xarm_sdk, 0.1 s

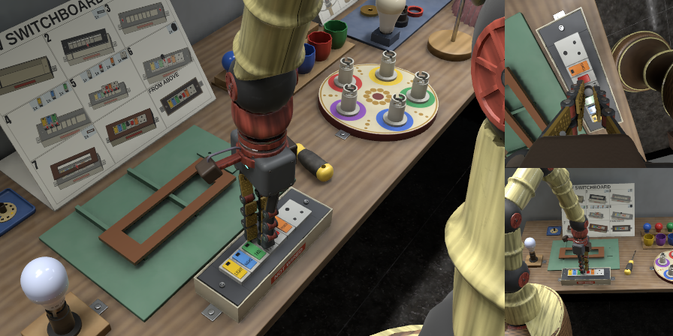R 426 -181 855, 0 0 -100, -97 26 0, 15. Camera 27 243 1533, 51 -52 -68, -72 -69 -1
arm.set_servo_cartesian([426.1, -180.5, 854.8, 179.8, 0.0, -105.0])
arm.set_gripper_position(98)

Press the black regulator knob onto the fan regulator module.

arm.set_servo_cartesian([424.5, -180.0, 843.1, 180.0, -0.1, -105.1])
arm.set_gripper_position(50)
